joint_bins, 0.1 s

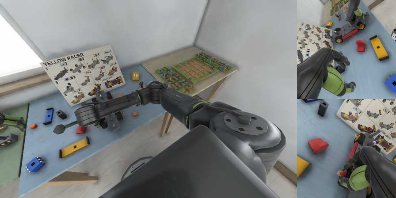R joints 64 8 -82 102 32 -96 86, 433 71 73, -8 2 -100, 100 1 -8, 10, tips 15 29 124, 15 64 125, 6 44 72, -10 40 65, -21 39 59. L joints 81 63 -77 74 119 -80 -70, 502 357 179, 1 1 -100, -20 98 1, 45, tips 15 -17 124, 23 -77 126, 6 -77 125, -10 -40 66, -21 -39 59. Torso joints 362. Base. Camera 87 -37 584, 53 -33 -78, -53 -85 0

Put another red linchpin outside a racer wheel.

129 127 129 129 129 127 128 27 128 128 128 128 128 128 129 128 129 128 128 128 128 128 128 128 128 128 128 128 128 128 119 128 128 128 128 128 128 128 128 128 128 128 128 128 128 128 128 128 128 128
